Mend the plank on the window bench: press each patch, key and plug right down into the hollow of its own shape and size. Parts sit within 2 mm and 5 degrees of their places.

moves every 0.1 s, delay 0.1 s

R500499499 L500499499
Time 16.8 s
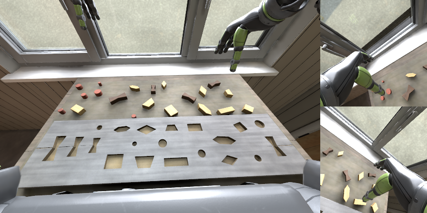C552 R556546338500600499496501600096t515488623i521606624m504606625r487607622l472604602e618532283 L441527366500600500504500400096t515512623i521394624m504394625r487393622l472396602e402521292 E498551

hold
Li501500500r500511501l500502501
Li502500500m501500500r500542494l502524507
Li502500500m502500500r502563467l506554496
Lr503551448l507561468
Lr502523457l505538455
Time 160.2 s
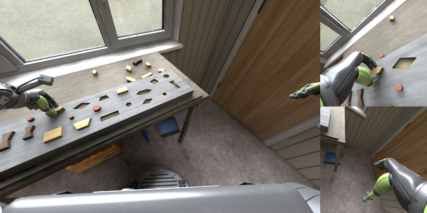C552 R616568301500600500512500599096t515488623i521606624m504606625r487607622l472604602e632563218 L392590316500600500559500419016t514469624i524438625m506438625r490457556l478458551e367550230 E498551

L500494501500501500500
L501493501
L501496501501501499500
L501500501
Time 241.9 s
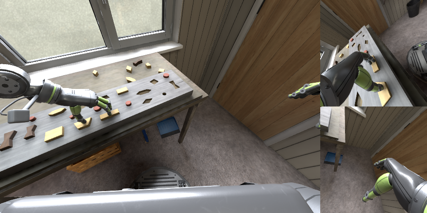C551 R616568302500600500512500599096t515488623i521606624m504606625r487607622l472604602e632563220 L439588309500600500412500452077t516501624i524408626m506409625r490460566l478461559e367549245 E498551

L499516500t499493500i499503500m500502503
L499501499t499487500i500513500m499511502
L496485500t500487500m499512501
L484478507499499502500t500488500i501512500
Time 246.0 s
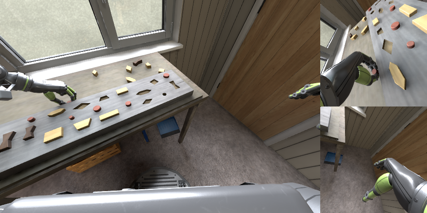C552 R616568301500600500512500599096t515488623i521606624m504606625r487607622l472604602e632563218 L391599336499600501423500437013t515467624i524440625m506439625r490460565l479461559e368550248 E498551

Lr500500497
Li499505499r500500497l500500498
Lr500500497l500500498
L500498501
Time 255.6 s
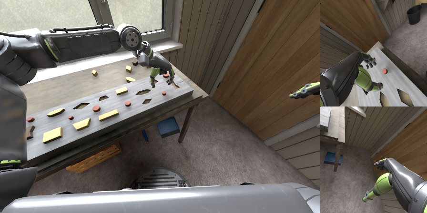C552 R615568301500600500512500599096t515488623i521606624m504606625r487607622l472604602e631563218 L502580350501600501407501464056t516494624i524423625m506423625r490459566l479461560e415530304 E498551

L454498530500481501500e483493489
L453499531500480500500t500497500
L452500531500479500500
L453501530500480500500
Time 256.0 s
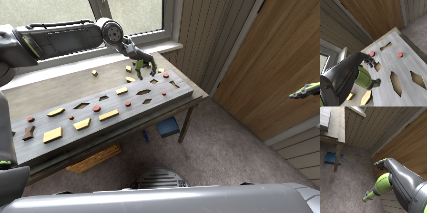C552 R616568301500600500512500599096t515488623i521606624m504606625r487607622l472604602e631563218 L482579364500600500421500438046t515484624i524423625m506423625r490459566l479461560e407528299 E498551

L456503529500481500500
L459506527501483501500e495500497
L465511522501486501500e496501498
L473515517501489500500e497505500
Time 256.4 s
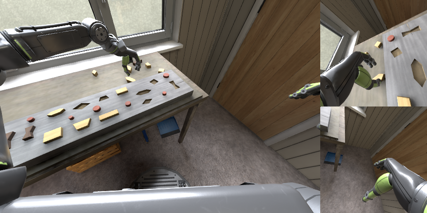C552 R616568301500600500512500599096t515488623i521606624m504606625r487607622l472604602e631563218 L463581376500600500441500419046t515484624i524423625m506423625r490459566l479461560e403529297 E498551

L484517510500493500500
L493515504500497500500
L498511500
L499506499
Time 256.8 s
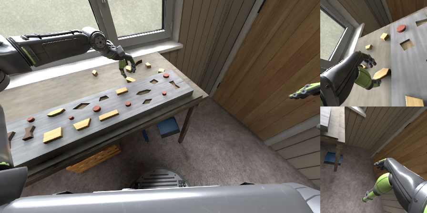C552 R616568301500600500512500599096t515488623i521606624m504606625r487607622l472604602e631563217 L458589380500600500449500414046t515484624i524423625m506423625r490459566l479461560e402532297 E498551

L499502499
hold
hold
hold
L499505500t500495500i500505500m500505500
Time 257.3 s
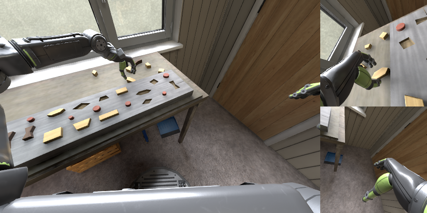C552 R616568301499600500512500599096t515488623i521606624m504606625r487607622l472604602e631563218 L458590380500600500449500414046t515484624i524423625m506423625r490459566l479461560e402533297 E498551

L499512501500499500500
L499516500i500505500m500505500
L499515500t500496500i500505500m500505500
L499512500t500496500i500505500m500505500
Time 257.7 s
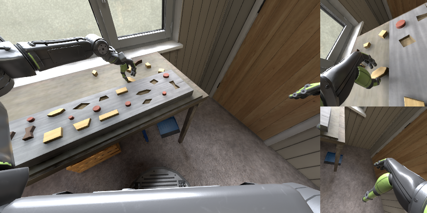C552 R616568301500600500512500599096t515488623i521606624m504606625r487607622l472604602e631563218 L458593380500600500450500414038t515480624i524427625m506427625r490459566l479461560e402535298 E498551

L499509499t500496500i500505500m500505500
L499505499t499496500i500505500m500505500
Lt499496500i500505500m500505500
Lt500495500i500506500m500505500
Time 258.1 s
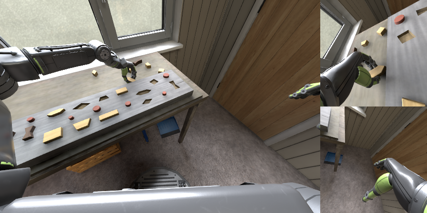C552 R616568301500600500512500599096t515488623i521606624m504606625r487607622l472604602e631563218 L458599380500600500450500414027t515476624i524434626m506434625r490459566l479461560e402537298 E498551

Lt501493499i499503499m500503499
L499499500t502480494i498508497m500508496r500500498l500500498
L499494500t504468487i498514494m500514493r500500497l501500497
L500487499t504465486i498517494m499515493e501491498
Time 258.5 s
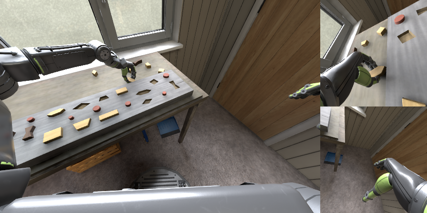C552 R616568301500600500512500599096t515488623i521606624m504606625r487607622l472604602e631563218 L457599380500600500449500414023t515474625i523436625m506436625r490459565l479461559e402537298 E498551

L500476499i498519493m499517492r500500497l501499497
L501468497500498500500r500500497
L507464488500490500500l500500498
L514467478500482500500i496518494r500500497l500500498
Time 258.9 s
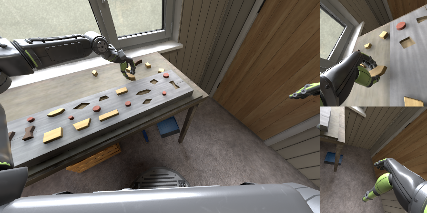C552 R616568301500600500512500599096t515488623i521606624m504606625r487607622l472604602e631563218 L458589380500600500451500413021t515473624i525436625m506436625r490460561l479460556e402532297 E498551

L520478471500476500500e511461489
L523490467500473500500t504466486r500499497l500499498e518462491
L524497465500470500500
L525500464500468499500
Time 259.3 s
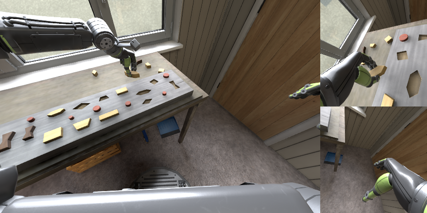C552 R616568301500600500512500599096t515488623i521606624m504606625r487607622l472604602e631563218 L466580368499600500481500402021t515473624i523436626m506436625r490459558l479460553e406516292 E498551

L525503465500468499500r499499499l500499498
L523506467499470500500e540480504
L518509475499477500500
L511512484499486500500r500499499
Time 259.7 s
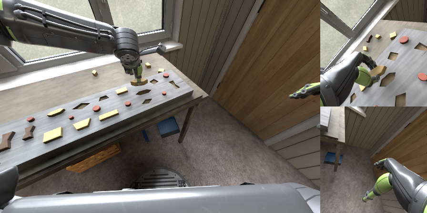C552 R616568301500600500512500599096t515488623i521606624m504606625r487607622l472604602e631563218 L477581353499600500528501404021t515472624i523436626m506436625r490458557l478458551e421505293 E498551

L504511492499493499500
L500507498
L500504500
L500501500
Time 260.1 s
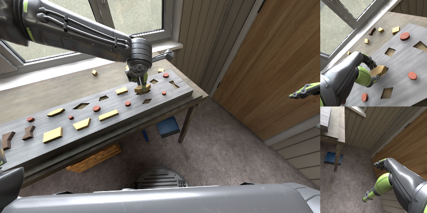C552 R615568301500600500512500599096t515488623i521606624m504606625r487607622l472604602e631563218 L480585348500600500541500409021t515472624i523436626m506436625r490457556l478458551e426505295 E498551

hold
hold
L498502501501501500500
L498506501502501500500
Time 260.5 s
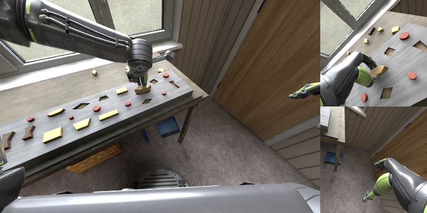C552 R615568301500600500512500599096t515488623i521606624m504606625r487607622l472604602e631563218 L480586348500600500540500408021t515472624i523436626m506436625r490457556l478458551e427505295 E498551

L498507500
L499506500501501500500
L499507500
L499508500500500500500
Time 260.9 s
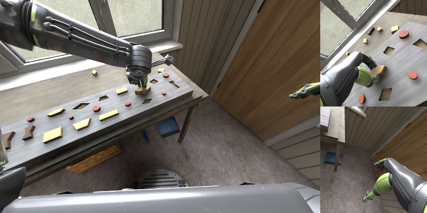C552 R615568301500600500512500599096t515488623i521606624m504606625r487607622l472604602e631563218 L480589348499600502539502408021t515472624i523436626m506436625r490457556l478458551e427506296 E498551

L499509500
L499511500
hold
hold
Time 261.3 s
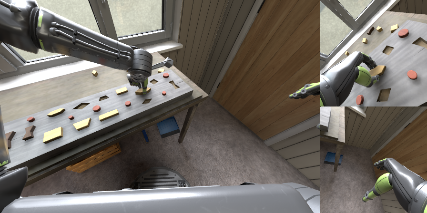C552 R615568301499600500512500599096t515488623i521606624m504606625r487607622l472604602e631563218 L480591349499600502539502408021t516472624i523436626m506437625r490457556l478458551e427508297 E498551

hold
L499504499t501482495i499509497m500508497
L499503499t500501500i500501500m500501500
L499501500t500502500i500498500m500498500
L499499500t500504500i500496500m500496500
L499492499t500504500i500494500m500494500r500501502l500501501e501494496
L499486499t499503500m500495500r500503503l501503503
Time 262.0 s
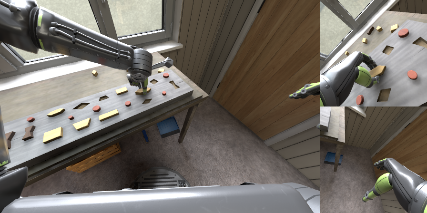C552 R615568301500600500512500599096t515488623i521606624m504606625r487607622l472604602e631563218 L480591349499600501539502408027t516475624i523434626m506434625r490457556l478458551e427508297 E498551

L501486496499500499500t499501500r500502506l500501504
L502489493497500498500i500500499r500501504l500501503
L503494489495501497500t500499500r500500503l500499504
L504500487494501496500r500500502l501501504
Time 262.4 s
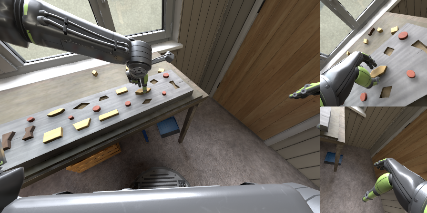C552 R615568301500600500512500599096t515488623i521606624m504606625r487607622l472604602e631563218 L481586347501600500539499408034t515478624i523429626m507429625r490460561l478460555e426505295 E498551

L503506491r500500502l501501504
L500510498r500500502
L499512501r500500502
L499515500m500499502r500500502
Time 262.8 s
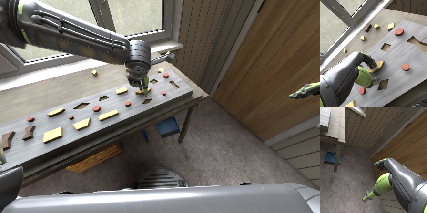C552 R615568301500600500512500599096t515488623i521606624m504606625r487607622l472604602e631563218 L482587343504600495538494408032t515477624i523430625m506431624r490460564l479461559e424506295 E498551

L499519500i501498501m500498502e504505506
L498522499m500496503e505506506
Li502494503m500494504
L499521497m500492505
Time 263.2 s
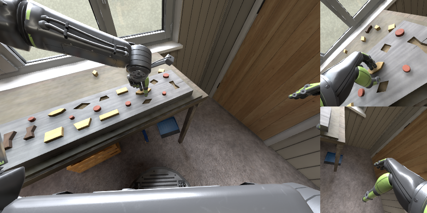C552 R615568301500600501512500599096t515488623i521606624m504606625r487607622l472604602e631563219 L482589345504600498538497408028t515477624i523434623m506434622r490460566l479461559e425506296 E498551

L499521497495500499500i502492504m501491505
Li503490504m501490505
Li503489503m501489505
Li503488503m501488505
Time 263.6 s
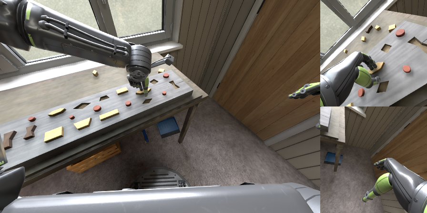C552 R615568301500600500512500599096t515488623i521606624m504606625r487607622l472604602e631563219 L482589345504600498539497408028t515477624i523434624m506434624r490460566l479461559e425506297 E498551

Li503488503m501488505
L500511498i503486503m501486505
L499495498i503485503m501485505
L493482505498498500500m500487503
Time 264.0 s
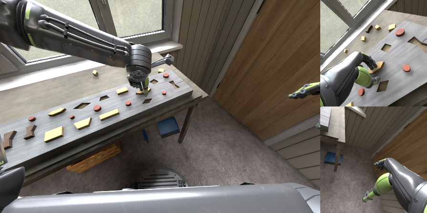C552 R616568301500600500512500599096t515488623i521606624m504606625r487607622l472604602e631563219 L482588345504600497539496408031t515477624i524431626m506431625r490460566l479461559e425506296 E498551

L482473514503494503500i500499499m500493500
L470476520504491504500t500501500i498507498m499506497e494491491
L460486527502487502500i498508498m500509497e491499496
L459494529501486500500i499506499m500508498e486509502
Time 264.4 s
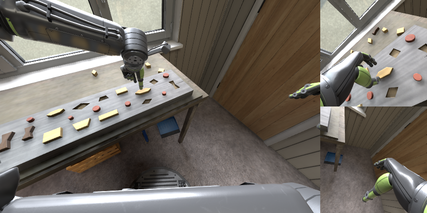C552 R615568301499600500512500599096t515488623i521606624m504606625r487607622l472604602e631563218 L475579349500600499546499411040t515477624i525423626m507421627r490460566l479461559e423503292 E498551

L464498526500488500500e485516506
L473499520500492501500e490513506
L483499512501495501500e496506503
L491499506501497500500
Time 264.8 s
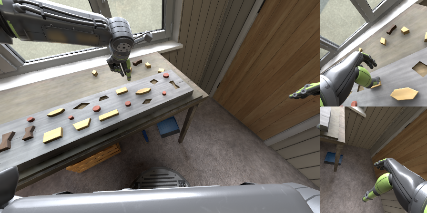C552 R616568301500600500512500599096t515488623i521606624m504606625r487607622l472604602e631563218 L460578360500600499561499421034t515478624i524429625m507428625r490460566l479461559e417508293 E498551

hold
hold
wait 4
L500500500
hold
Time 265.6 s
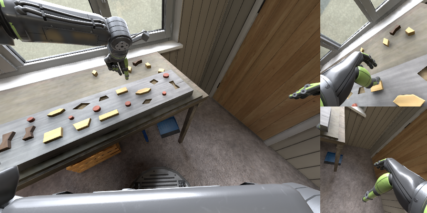C552 R616568301500600500512500599096t515488623i521606624m504606625r487607622l472604602e631563218 L458578361500600500563500422034t515478624i524429625m507428625r490460566l479461559e416509293 E498551

hold
hold
B504499497
B515495490
B529491479
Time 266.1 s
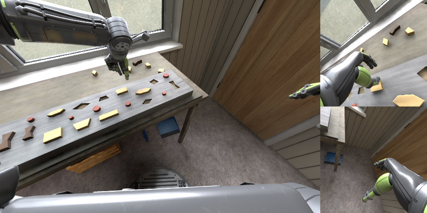C552 R616568301500600500512500599096t515488623i521606624m504606625r487607622l472604602e631563218 L458578362500600500563500422034t515478624i524429625m507428625r490460566l479461559e417509294 E498551

B542486470
B550484465
B551483464
B546485467
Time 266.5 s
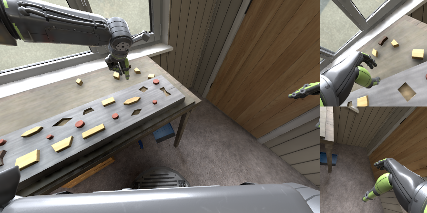C552 R616568301500600500512500599096t515488623i521606624m504606625r487607622l472604602e632562219 L458578362500600500563500422034t515478624i524429625m507428625r490460566l479461559e417509294 E498551

B536488474
B522493484
hold
hold
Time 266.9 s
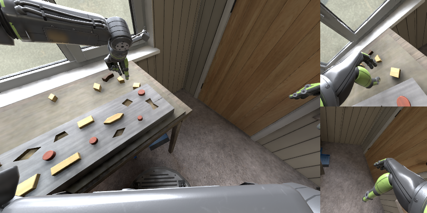C552 R615569300499600500512500599096t515488623i521606624m504606625r487607622l472604602e630563216 L458578361500600500563500422034t515478624i524429625m507428625r490460566l479461559e416508291 E498551

hold
hold
L501502503
hold
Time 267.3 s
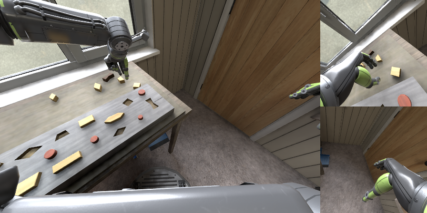C552 R616568301500600500512500599096t515488623i521606624m504606625r487607622l472604602e631563218 L458578362500600501563500422034t515478624i524429625m507428625r490460566l479461559e417509294 E498551

hold
hold
L492500504500498500500
L484500511500495500500
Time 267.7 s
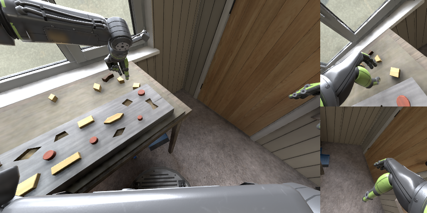C552 R616568301499600500512500599096t515488623i521606624m504606625r487607622l472604602e631563218 L458578361500600500563500422034t515478624i524429625m507428625r490460566l479461559e416509293 E498551

L473501520500491500500e492516507
L462502527500488500500
L455503532500486500500
L454503533500485500500
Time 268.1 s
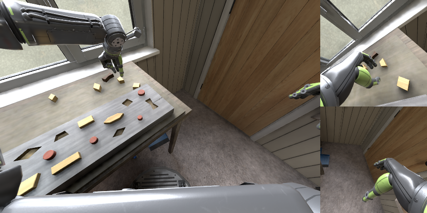C552 R616568301500600500512500599096t515488623i521606624m504606625r487607622l472604602e631563218 L447579370500600500572500431034t515478624i524429625m507428625r490460566l479461559e414514296 E498551

L457504531501486500500e502522513
L460507528501487500500
L466512523500489500500
L475516518500492500500
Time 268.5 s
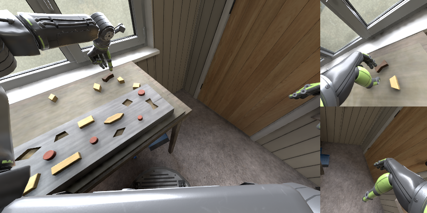C552 R616568301500600500512500599096t515488623i521606624m504606625r487607622l472604602e631563218 L430580382500600500584500446034t515478624i524429625m507428625r490460566l479461559e415523301 E498551

L485517511501495500500
L493515504
L498510501
L499506500
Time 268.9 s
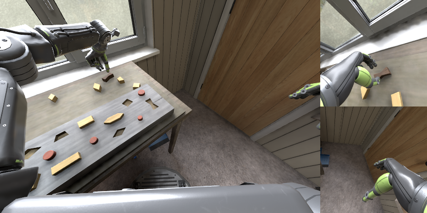C552 R616568301500600500512500599096t515488623i521606624m504606625r487607622l472604602e631563217 L421587388501600500589499455034t515478624i524429625m507428625r490460566l479461559e417530304 E498551

L500502499
L500501499
hold
hold
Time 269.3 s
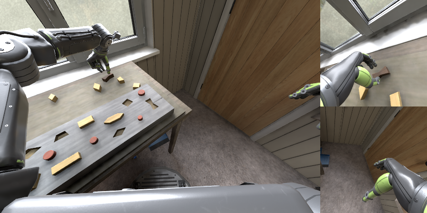C552 R616568301499600500512500599096t515488623i521606624m504606625r487607622l472604602e631563217 L421590389500600500589500455034t515478624i524429625m507428625r490460566l479461559e417531305 E498551

L499505500t500496500i500505500m500505500
L499511500
L500515500t500496500i500505500m500505500
L500515499t500496500i500505500m500506500
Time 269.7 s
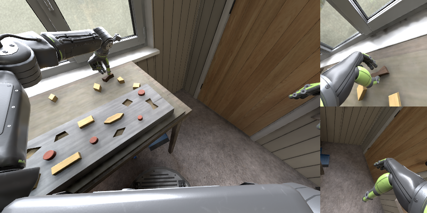C552 R616568301500600500512500599096t515488623i521606624m504606625r487607622l472604602e631563218 L421593389500600500589500455028t515475624i524433625m507432626r490460566l479461559e417532305 E498551

L500512499t500496500i500505500m500505500
L499509499t500496500i500506500m500506500
Lt500496500i500506500m500506500
Lt500496500i500506500m500506500
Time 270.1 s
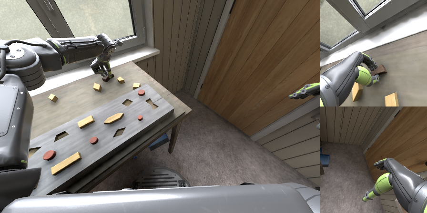C552 R616568301500600500512500599096t515488623i521606624m504606625r487607622l472604602e631563217 L421599389501600500589500455016t515470624i524440626m507439626r490460566l479461559e417535306 E498551

L499499500t499500500m500503500
Lt501490497i499504498m499504497r500500499l500500499
L499499500t502479493i498508496m499508495r500500497l500500498
L499494499t503472489i497511495m499511494l501500497
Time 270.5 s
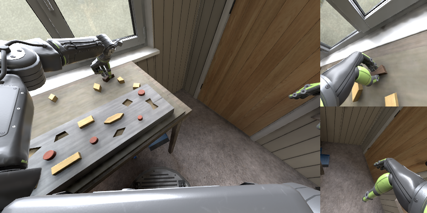C552 R616568301499600500512500599096t515488623i521606624m504606625r487607622l472604602e631563217 L421599389500600500589500455012t515470624i524443626m506442625r490460565l479461559e417535306 E498551

L500487499r500500497
L500475499i497513495m499512494r500500497l501499497e503486497
L503466496500503501500
L512464488500511501500t502475491r500500497l500500498
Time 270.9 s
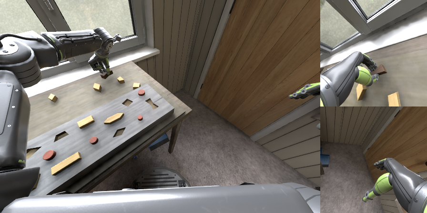C552 R616568301500600500512500599096t515488623i521606624m504606625r487607622l472604602e631563217 L421591388500600500589500455010t515468624i523442625m506442625r490460561l479461555e417532305 E498551

L522469480500519500500r500499497l500500498
L531479472500526499500
L537489467499531499500r500499498l500499498e474483477
L539496466500533500500e477488479
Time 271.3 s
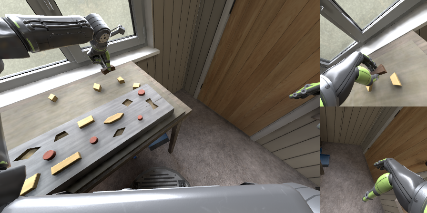C552 R616568301499600500512500599096t515488623i521606624m504606625r487607622l472604602e631563218 L433580379500600500570500429010t515468624i523442625m505442625r490459558l479460553e409522298 E498551

L540499466500533500500e480493482
L540501466499533499500m500512495r499499499l500499499e482498485
L540501466499534499500e485500488
R499499500 L540501466499534500500e488502491
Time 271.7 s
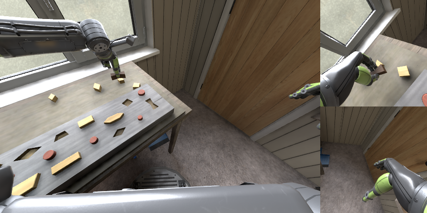C552 R616568301499600500512500599096t515488623i521606624m504606625r487607622l472604602e631563218 L450579364500600500527500404010t515467624i523442625m506442625r490459557l478459552e401519290 E498551

L540501466499533500500r500498499l500499499e491502494
L540501466499533499500e494503496
L539500467500533499500e496503498
L539501467499533499500e499504502
